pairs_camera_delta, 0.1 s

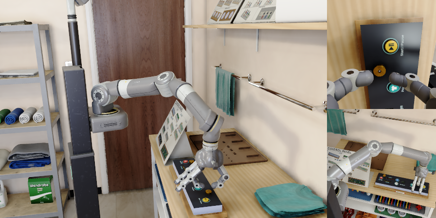R 182 323 1309, -1 97 25, -100 0 -5, 26, tips 0 -26 158, 30 125 157, 0 23 160, -30 125 157. Base. Camera 738, -4 -97 -26

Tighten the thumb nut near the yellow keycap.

position x=-22 y=-26 z=-9 rotation rx=+0.0 ry=+0.3 rz=-1.1 thumb thumb_x=+0 thumb_y=+0 thumb_z=+0 index index_x=+0 index_y=+0 index_z=+0 middle middle_x=+0 middle_y=+0 middle_z=+0 ring ring_x=+0 ring_y=+0 ring_z=+0 | base forward=+0 left=+0 turn_left=+0.0
